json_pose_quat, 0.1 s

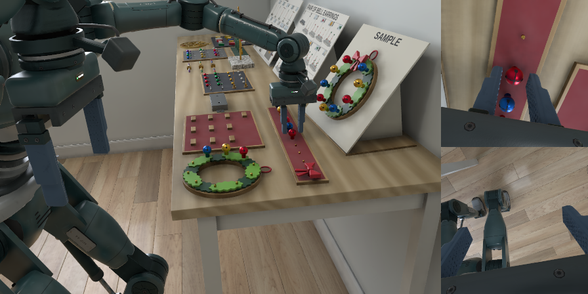R 281 -289 1044, 0 0 -100, 0 -100 0, 110. L 557 288 839, 0 1 -100, -99 -15 0, 31. Base. Camera 503 -670 1253, -13 89 -43, 99 11 -7
{"right": {"position": [0.281, -0.289, 1.044], "rotation": [0.000, -1.000, 0.000, 0.000], "gripper": 0.110}, "left": {"position": [0.557, 0.288, 0.839], "rotation": [0.003, -0.757, 0.654, 0.001], "gripper": 0.031}, "base": [0.000, 0.000, 0.000]}

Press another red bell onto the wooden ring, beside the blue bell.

{"left": {"position": [0.557, 0.288, 0.831], "rotation": [0.004, -0.757, 0.653, 0.001]}}
